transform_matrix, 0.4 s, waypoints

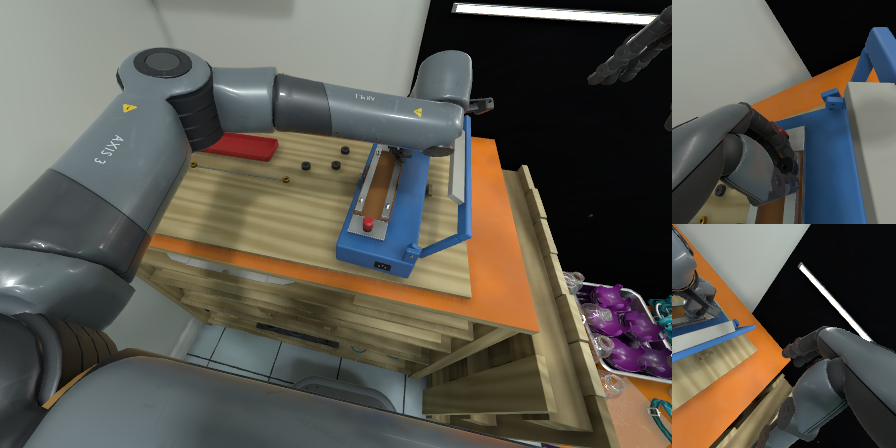R 522 -303 320, 0 0 -100, 97 26 0, 96, tips 17 -13 122, 29 106 123, 6 107 125, -18 107 121. L 630 -40 113, 0 -1 -100, -92 -38 0, 16, tips 16 -31 124, 25 -63 125, 6 -63 124, -13 -42 56. Base. Camera 122 14 480, 59 12 -80, 19 -98 0
right matrix: -0.258 0.966 -0.002 0.522 0.966 0.258 -0.005 -0.303 -0.004 -0.003 -1.000 0.320; gripper: 0.096; thumb: 0.017 -0.013 0.122; index: 0.029 0.106 0.123; middle: 0.006 0.107 0.125; ring: -0.018 0.107 0.121
left matrix: 0.384 -0.923 -0.001 0.630 -0.923 -0.384 -0.008 -0.040 0.007 0.004 -1.000 0.113; gripper: 0.016; thumb: 0.016 -0.031 0.124; index: 0.025 -0.063 0.125; middle: 0.006 -0.063 0.124; ring: -0.013 -0.042 0.056
base: 0.000 0.000 0.000

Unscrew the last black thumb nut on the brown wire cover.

right matrix: -0.258 0.966 -0.002 0.522 0.966 0.258 -0.004 -0.303 -0.003 -0.003 -1.000 0.320; index: 0.029 0.106 0.124
left matrix: 0.921 -0.389 -0.006 0.631 -0.389 -0.921 0.000 -0.040 -0.006 0.002 -1.000 0.112; gripper: 0.001; thumb: 0.019 -0.052 0.117; index: 0.024 -0.053 0.122; middle: 0.006 -0.055 0.121
